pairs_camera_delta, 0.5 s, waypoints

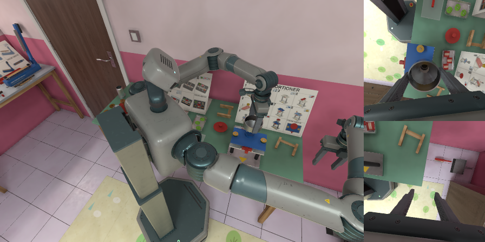R 648 197 840, 7 68 73, 93 22 -29, 63. L 363 13 944, 7 68 73, 6 -73 68, 91. Base. Camera 987, -7 -68 -73

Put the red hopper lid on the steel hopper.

R: position x=+0 y=+0 z=+0 | L: position x=+0 y=-1 z=-1 grip=+11 | base forward=+0 left=+0 turn_left=+0.0
